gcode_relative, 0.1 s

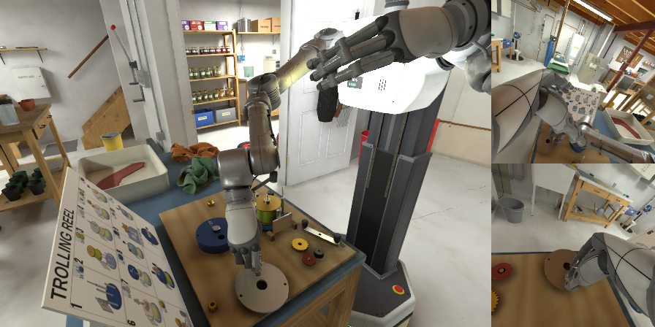R 673 217 61, -16 7 -98, 50 87 -2, 0, tips 18 40 122, 19 60 124, 7 48 68, -11 47 60. L 538 255 468, 34 -78 -52, -94 -34 -11, 104, tips 9 10 133, 25 -112 135, 6 -113 135, -11 -113 131. Base. Camera 852 558 498, -39 -82 -43, -89 44 -4

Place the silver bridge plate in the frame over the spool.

T1 G91 G1 X-2.7 Y-4.0 Z4.2 A0.2 B-0.2 C0.3 S0.0
T2 G91 G1 X-0.1 Y0.4 Z-0.1
